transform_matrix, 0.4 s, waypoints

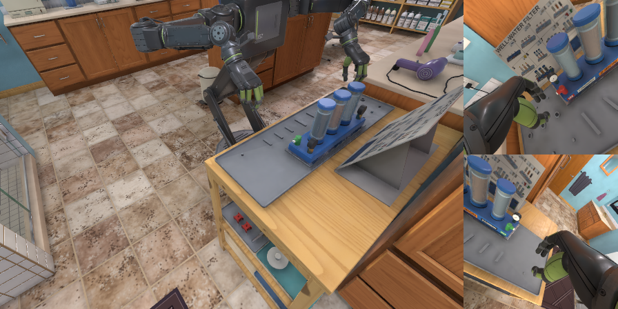R 401 -383 988, 4 1 -100, 100 -2 4, 28, tips 15 25 125, 23 68 125, 6 69 125, -10 40 66, -22 39 60. L 491 116 938, 8 -1 -100, -98 16 -8, 28, tips 15 -25 124, 23 -68 125, 6 -69 125, -10 -41 65, -21 -39 58. Base. Camera 863 -825 1379, -57 43 -70, 63 77 -3
right matrix: 0.022 0.999 0.036 0.401 1.000 -0.023 0.011 -0.383 0.012 0.035 -0.999 0.988; gripper: 0.028; thumb: 0.015 0.025 0.125; index: 0.023 0.068 0.125; middle: 0.006 0.069 0.125; ring: -0.010 0.040 0.066; little: -0.022 0.039 0.060
left matrix: -0.162 -0.984 0.075 0.491 -0.987 0.161 -0.015 0.116 0.003 -0.077 -0.997 0.938; gripper: 0.028; thumb: 0.015 -0.025 0.124; index: 0.023 -0.068 0.125; middle: 0.006 -0.069 0.125; ring: -0.010 -0.041 0.065; little: -0.021 -0.039 0.058
base: 0.000 0.000 0.000

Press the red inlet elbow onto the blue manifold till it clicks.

right matrix: 0.022 0.999 0.035 0.401 1.000 -0.023 0.011 -0.384 0.012 0.035 -0.999 0.988; ring: -0.010 0.040 0.065; little: -0.021 0.039 0.059
left matrix: -0.046 -0.998 0.044 0.443 -0.999 0.046 -0.009 0.172 0.007 -0.045 -0.999 0.981; ring: -0.010 -0.040 0.066; little: -0.021 -0.039 0.060
